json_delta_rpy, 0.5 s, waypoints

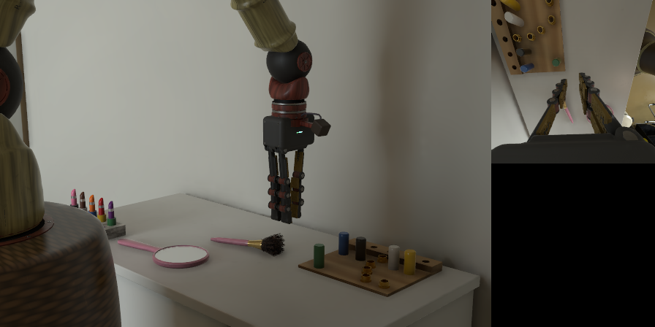R 604 -19 124, 0 0 -100, -100 0 0, 26. Base. Camera -308 -874 477, 67 71 -21, 73 -69 -1

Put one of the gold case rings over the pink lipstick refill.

{"arm": {"position": {"x": 45.5, "y": -161.7, "z": -40.8}, "rotation": {"roll": -0.6, "pitch": -0.2, "yaw": 0.0}}, "base": {"forward": -0.1, "left": 0.1, "turn_left": 0.0}}
